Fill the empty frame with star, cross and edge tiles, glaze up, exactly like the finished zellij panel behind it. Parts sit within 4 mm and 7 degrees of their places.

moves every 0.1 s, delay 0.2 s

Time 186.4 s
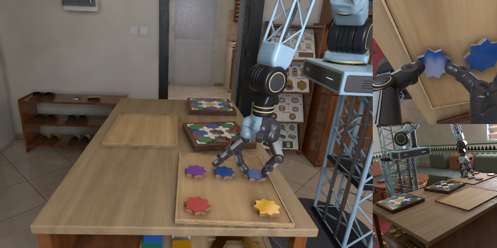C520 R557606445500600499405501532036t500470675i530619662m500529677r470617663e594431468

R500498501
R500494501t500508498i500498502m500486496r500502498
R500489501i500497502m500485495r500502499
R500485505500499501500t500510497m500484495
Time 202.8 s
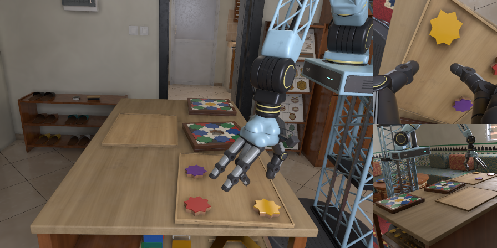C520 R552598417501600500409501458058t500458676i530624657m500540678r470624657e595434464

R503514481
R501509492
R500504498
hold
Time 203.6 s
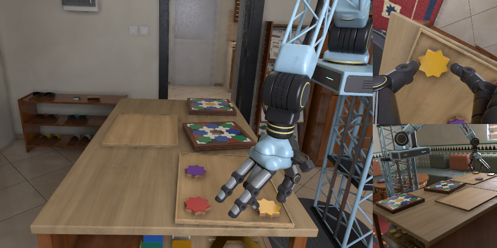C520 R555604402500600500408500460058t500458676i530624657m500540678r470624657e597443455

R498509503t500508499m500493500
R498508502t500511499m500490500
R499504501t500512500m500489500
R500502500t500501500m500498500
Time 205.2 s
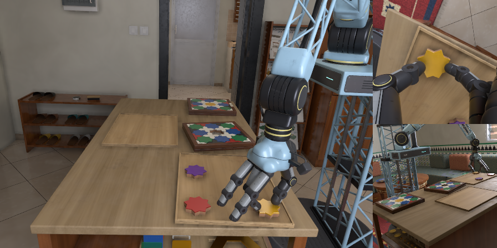C520 R554606403500600500408500460035t500470675i530614666m500528678r470613666e596444455

R500489501t500510497i500497502m500482494r500497502
R499485506t500511497i500499500m500482494r500497502
R498484512t500513496i500498501m500481493r500497502
R496485524500499500500i500496502m500480493r500496502
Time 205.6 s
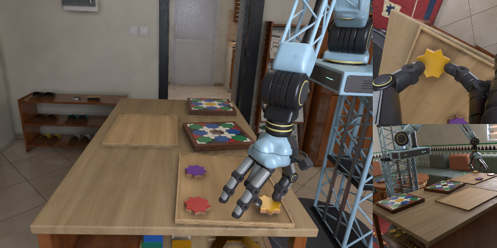C520 R554603403500600500408500460035t500470675i530611668m500528678r470610668e597442456

R495488536500498499500t500514495i500494504m500478492r500496502
R493492547500498499500t500515495i500494503r500496502
R491496552501498500500i500495503m500476491r500497502
R492499554501498500500t500516495i500496502m500475491r500496502
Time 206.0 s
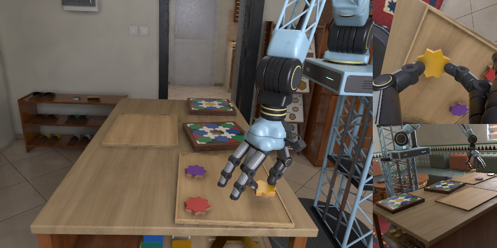C520 R553597415500600499409500458035t500470675i530607670m500528678r470605671e596435463

R492500554500498500500t500517494i500497502m500474490r500496502
R491499555500498500500t500518494i500496502m500473489r500496502
R492499555501498499500i500496502m500472489r500497502
R493499554501498499500t500519493i500496502m500471488r500496502
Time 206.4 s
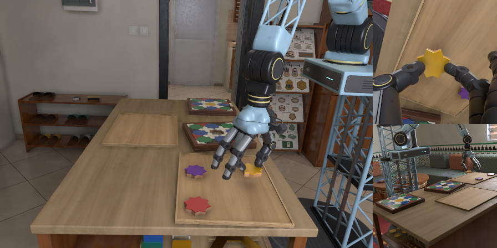C520 R549596437500600499410499455035t500470675i530602673m500528678r470601673e591428475

R492500554501498500500t500520493i500497502m500470488
R491500555500498500500i500497501r500497502
R491499554500498500500
R492500555501498499500
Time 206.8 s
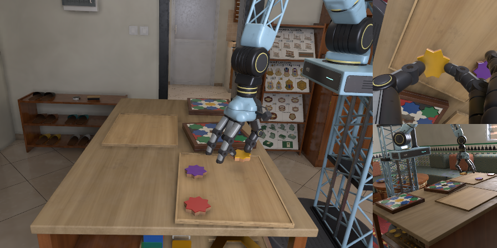C520 R545595460500600500412500453035t500470675i530597675m500528678r470597675e586424488

R493500554501498499500
R492500554500498500500i500499501r500499500
R492499554500498500500
R492499555500498500500
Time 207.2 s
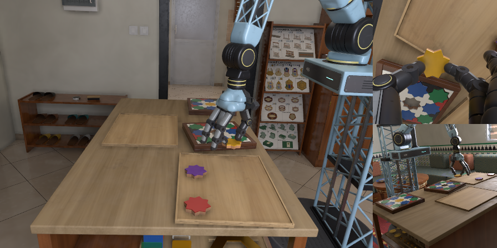C520 R542595482500600500414500450035t500470675i530595676m500528678r470596676e581421502

R492500554501498500500
R492502554501498500500
R492503553
R492506549500498500500
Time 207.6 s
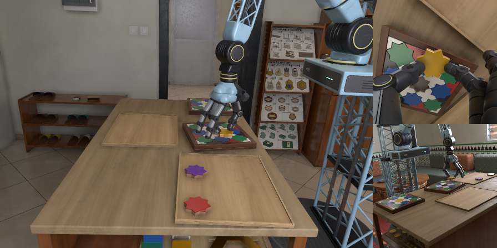C520 R538595505500600500415500447035t500470675i530595677m500528678r470595676e577419518

R494510542
R496513529500499500500
R497514518
R498509508
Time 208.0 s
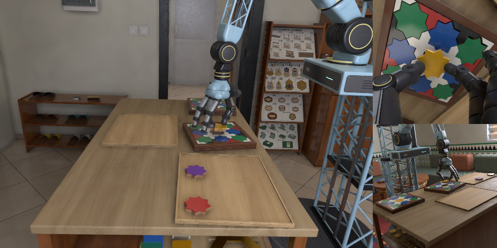C520 R535597525500600500416500445035t500470675i530595677m500528678r470595676e573420533

R500504503
hold
hold
R500502499
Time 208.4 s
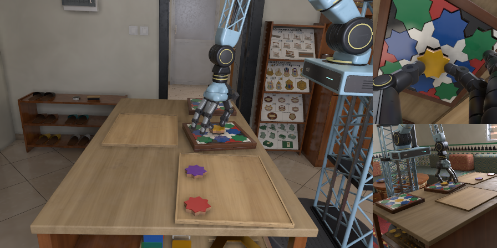C520 R535600528500600500417500445035t500470675i530595677m500528678r470595676e570423536

R500504499500501500500
R500506500
R500508500
R500508500
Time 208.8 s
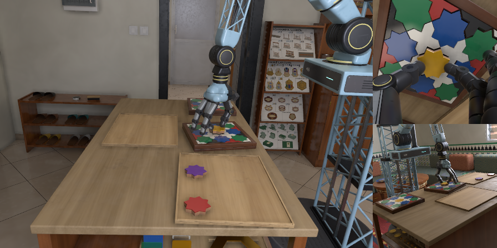C520 R535601528500600500416500446035t500470675i530595677m500528678r470595676e570423536

R501507500
R501506500
R501505500500499500500
R500503500
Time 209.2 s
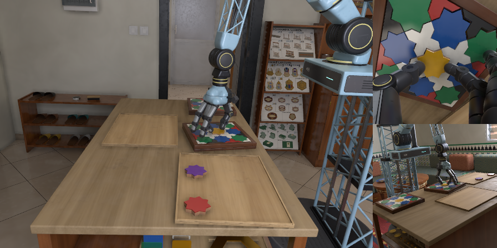C520 R535604528500600500416500446035t500470675i530595677m500528678r470595676e568425535

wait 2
Rt500515495i500503498m500476491r500502499
Rt500492501i500514492m500501500r500514493
Rt500469502i500524485m500532502r500523486
Rt500463502i500521487m500543501r500521486
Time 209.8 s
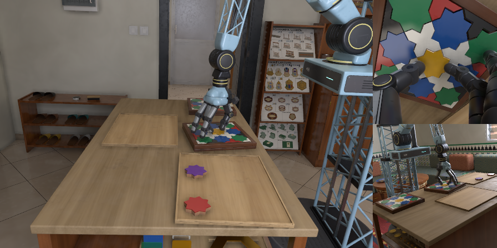C520 R535604528500600500417500445035t500470675i530595676m500528678r470595676e567426535

Rt500458498i500514490m500547498r500515488
Rt500476497i500509493m500538495r500510492
Rt500489498i500506495m500524494
Rt500498499m500503499
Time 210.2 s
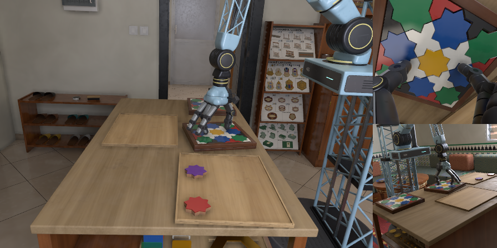C520 R535604528500600500417500445103t500437678i530619662m500563679r470619661e567426535

R500500500m500491502
Rm500488503
R500500500t500499500m500492502
R500499500m500496501
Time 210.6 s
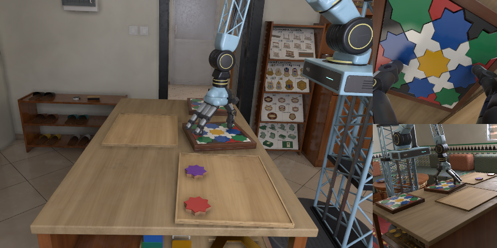C520 R535605528500600500417500445128t500428675i530624657m500579676r470625657e567426535

R500497500
R500494500
R501491500
R502489498
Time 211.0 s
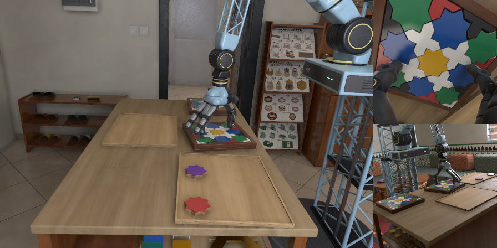C520 R535604527500600500417500445121t500427675i530624657m500571678r470625657e568425535

R503484496
R505475493
R507465491
R509458490
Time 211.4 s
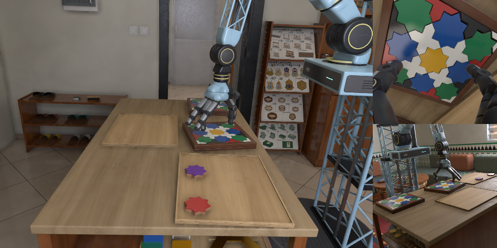C520 R535598527500600500417500445121t500427675i530624657m500571678r470625657e572421535

R509455489
R509453489
R509456489
R508461490
